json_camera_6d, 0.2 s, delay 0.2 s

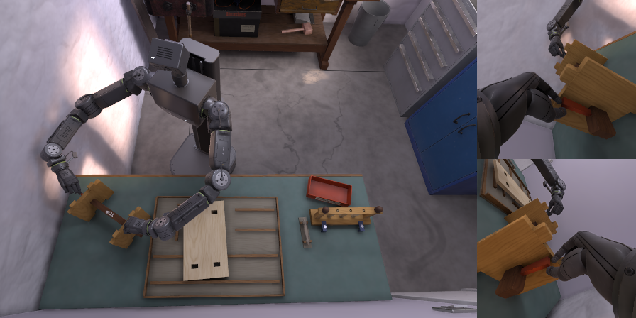R -712 148 1149, 5 85 53, 74 32 -59, 4, tips 13 26 105, 14 48 104, 5 37 63, -8 34 56, -17 32 50. L -455 293 1094, -55 50 67, 80 55 25, 3, tips 13 -26 105, 14 -47 104, 5 -36 63, -8 -34 56, -18 -33 50. Base. Camera 1306, 5 -43 -90
{"right": {"position": [-0.712, 0.148, 1.149], "rotation": [0.674, -0.422, 0.606, 0.737, 0.325, -0.593], "gripper": 0.004, "thumb": [0.013, 0.026, 0.105], "index": [0.014, 0.048, 0.104], "middle": [0.005, 0.037, 0.063], "ring": [-0.008, 0.034, 0.056], "little": [-0.017, 0.032, 0.050]}, "left": {"position": [-0.455, 0.293, 1.094], "rotation": [0.239, -0.674, 0.699, 0.799, 0.545, 0.253], "gripper": 0.003, "thumb": [0.013, -0.026, 0.105], "index": [0.014, -0.047, 0.104], "middle": [0.005, -0.036, 0.063], "ring": [-0.008, -0.034, 0.056], "little": [-0.018, -0.033, 0.050]}, "base": [0.000, 0.000, 0.000]}

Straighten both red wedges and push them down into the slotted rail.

{"right": {"position": [-0.710, 0.137, 1.129], "rotation": [0.873, -0.335, 0.354, 0.485, 0.520, -0.703], "gripper": 0.006, "thumb": [0.013, 0.026, 0.105], "index": [0.013, 0.053, 0.105], "middle": [0.004, 0.037, 0.062], "ring": [-0.009, 0.033, 0.055], "little": [-0.017, 0.032, 0.050]}, "left": {"position": [-0.452, 0.282, 1.076], "rotation": [-0.013, -0.836, 0.548, 0.880, 0.250, 0.403], "gripper": 0.005, "thumb": [0.013, -0.026, 0.105], "index": [0.013, -0.053, 0.106], "middle": [0.005, -0.036, 0.063], "ring": [-0.008, -0.034, 0.056], "little": [-0.017, -0.033, 0.050]}, "base": [0.000, 0.000, 0.000]}
